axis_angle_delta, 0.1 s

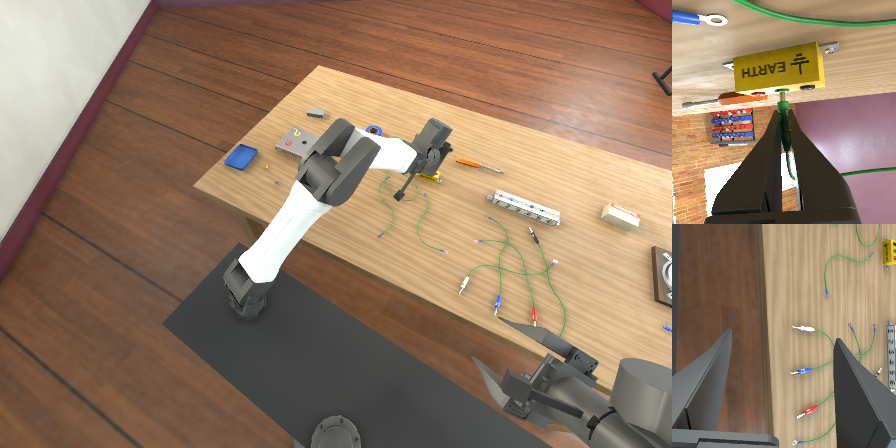R 213 -127 213, 46 52 -72, 86 -6 50, 75. L 679 125 51, 83 -14 -55, 17 99 0, 7. Camera 12 38 692, 44 29 -85, 55 -84 0

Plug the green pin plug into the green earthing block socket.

right position: 0.0 0.0 0.0
left position: 0.0 0.0 -0.2; rotation: -0.25 -0.97 -0.01 0.9; gripper: 0.0
